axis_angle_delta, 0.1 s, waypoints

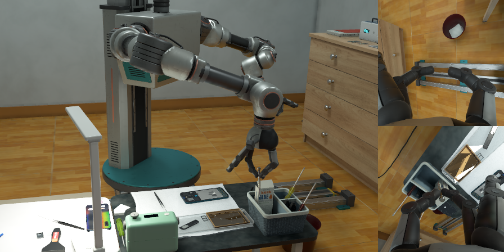R 637 -359 185, -2 0 -100, -100 -4 2, 0, tips 0 -10 144, 23 87 141, 0 7 146, -23 87 141. L 468 220 175, 52 -6 -85, -72 -57 -40, 23, tips 0 21 129, 23 -102 129, 0 -20 131, -23 -103 129. Camera 1076 -1551 748, -47 82 -32, 86 50 2

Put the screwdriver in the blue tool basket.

right position: 3.3 0.8 -1.9; rotation: -0.05 0.46 0.89 7.9; thumb: 0.0 2.4 -1.4; index: 0.0 0.0 0.0; middle: 0.0 -4.0 -3.0; ring: 0.0 0.0 0.0
left position: 0.0 0.0 0.0; rotation: -0.74 -0.17 -0.65 0.1; gripper: 2.3; thumb: 0.0 0.1 0.0; index: 0.0 0.1 0.1; middle: 0.0 0.0 0.0; ring: 0.0 0.0 0.0
